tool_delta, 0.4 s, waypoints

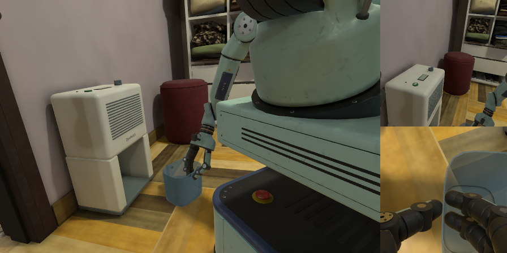R -16 449 760, -36 84 -40, -74 0 67, 0, tips 0 -12 176, 15 11 178, -15 12 178. L -256 -133 402, 0 7 100, 99 -16 2, 152, tips 0 92 177, 15 -91 178, -15 -91 178. Camera 579, -2 30 95, 100 7 0

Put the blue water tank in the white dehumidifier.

R502501501498500503499t500522489i500485493m500485493 L500500500
